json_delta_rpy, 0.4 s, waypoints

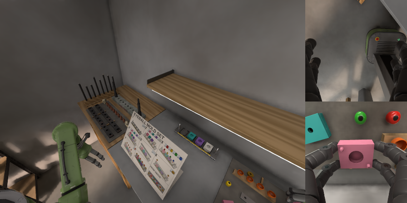R 268 -655 76, 1 0 -100, 65 76 0, 53, tips 18 -35 146, 18 35 146, -18 34 146, -18 -35 146. L 367 378 138, 0 0 -100, 0 -100 0, 126, tips 18 74 147, 18 -74 147, -18 -74 147, -18 74 147. Base. Camera 116 4 747, 80 6 -59, 7 -100 0

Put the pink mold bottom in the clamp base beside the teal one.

{"right": {"position": {"x": 4.4, "y": 1.0, "z": -0.2}, "rotation": {"roll": -0.1, "pitch": 0.2, "yaw": 0.0}, "grip": 0.30, "thumb": {"thumb_x": 0.0, "thumb_y": 8.5, "thumb_z": -1.4}, "index": {"index_x": 0.0, "index_y": -12.0, "index_z": -2.0}, "middle": {"middle_x": 0.0, "middle_y": -12.1, "middle_z": -2.1}, "ring": {"ring_x": 0.0, "ring_y": 12.4, "ring_z": -2.2}}, "left": {"position": {"x": 4.7, "y": 1.1, "z": -2.1}, "rotation": {"roll": 0.0, "pitch": 0.2, "yaw": 0.0}}, "base": {"forward": 16.6, "left": 4.2, "turn_left": 0.0}}
